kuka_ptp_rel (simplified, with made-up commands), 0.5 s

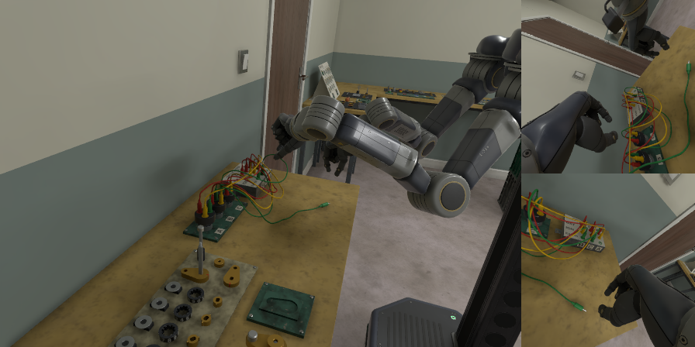R joints -41 47 -20 66 -25 -108 80, 482 106 925, 2 0 -100, 83 -56 2, 9, tips 15 30 124, 15 64 125, 6 44 75, -10 40 66, -21 39 59. L joints 46 53 -24 67 80 -89 -95, 602 320 1036, 57 -18 -80, -15 94 -32, 8, tips 15 -30 125, 16 -64 125, 7 -43 74, -10 -40 66, -21 -39 60. Torso joints 602. Base. Camera 384 1116 1333, 29 -87 -40, -94 -34 6

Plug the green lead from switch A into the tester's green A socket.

R: PTP_REL {A1 -1.47, A2 -3.14, A3 0.32, A4 -8.49, A5 -0.06, A6 9.03, A7 6.58}
R: GRIP(9.2)
L: PTP_REL {A1 0.14, A2 -0.24, A3 -0.02, A4 0.79, A5 -0.05, A6 -0.10, A7 0.40}
L: GRIP(8.5)
SET_base({forward 0.1, left 0.1, turn_left -0.01})
